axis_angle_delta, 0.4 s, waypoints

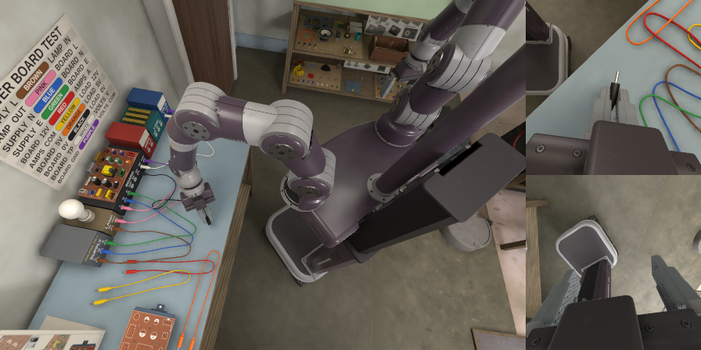R 189 -353 226, 0 0 -100, -35 -94 0, 94. L 202 453 63, -50 8 -86, 16 99 0, 11. Base. Camera -81 448 872, 35 -27 -90, -56 -83 4

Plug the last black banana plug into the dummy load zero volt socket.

right position: 0.0 0.0 0.0; rotation: 0.89 -0.45 -0.01 0.1
left position: 3.9 -2.1 3.0; rotation: -0.01 0.02 -1.00 25.1; gripper: 0.0
base: 0.0 0.0 0.0
